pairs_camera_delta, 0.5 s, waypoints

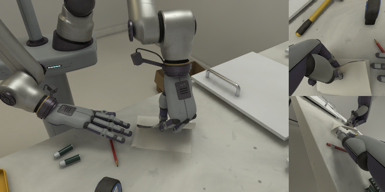R -140 129 692, 34 80 50, 92 -16 -37, 34, tips 61 115 82, 33 158 105, 6 171 109, -22 162 105. L 52 77 621, -21 58 79, -38 -79 48, 0, tips 15 -42 138, 23 -54 138, 6 -33 84, -11 -28 70. Camera 1222, -4 -80 -60

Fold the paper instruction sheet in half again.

R: position x=+29 y=+20 z=+7 rotation rx=+0.2 ry=-0.6 rz=+2.2 grip=-1 thumb thumb_x=+0 thumb_y=+0 thumb_z=+0 index index_x=+0 index_y=+0 index_z=+0 middle middle_x=+0 middle_y=-1 middle_z=+0 ring ring_x=+0 ring_y=+0 ring_z=+0 | L: position x=+0 y=+0 z=+0 thumb thumb_x=+3 thumb_y=-17 thumb_z=-6 index index_x=-1 index_y=+12 index_z=-4 middle middle_x=+0 middle_y=+1 middle_z=-4 ring ring_x=+0 ring_y=+0 ring_z=+1
